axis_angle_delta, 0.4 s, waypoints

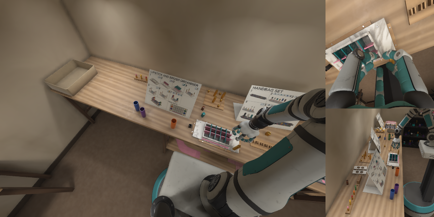R 451 -151 937, 0 0 -100, -98 -18 0, 34, tips 0 -24 146, 24 -8 146, 15 20 146, -14 21 147, -24 -7 146. Base. Camera 7 212 1676, 52 20 -83, 36 -93 0

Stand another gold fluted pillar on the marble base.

position: 8.9 4.6 2.0; rotation: 0.01 0.00 1.00 41.9; gripper: 3.4; thumb: 0.0 0.0 0.0; index: 0.1 -0.2 0.0; middle: 0.1 0.0 0.0; ring: 0.0 0.0 0.0; little: -0.1 0.1 0.0
base: 0.0 0.0 0.0
